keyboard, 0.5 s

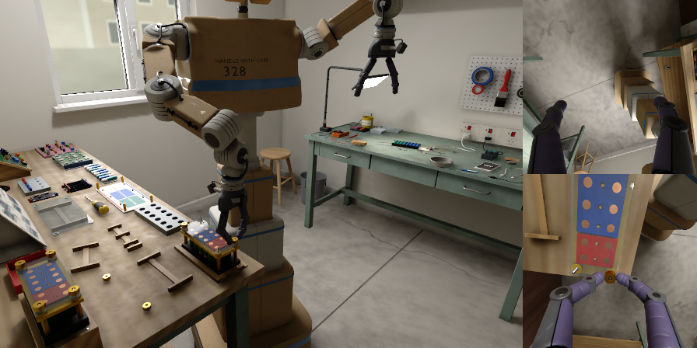R -73 478 755, -1 100 0, 65 1 76, 16, tips 0 -16 146, 0 17 146. L 356 129 1030, 0 100 0, -91 0 -41, 126, tips 0 75 146, 0 -74 147. Base. Camera 1371, 0 36 93, 100 0 0

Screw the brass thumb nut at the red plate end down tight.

R> x16 thumb 0 22 -12 index 0 -32 -19
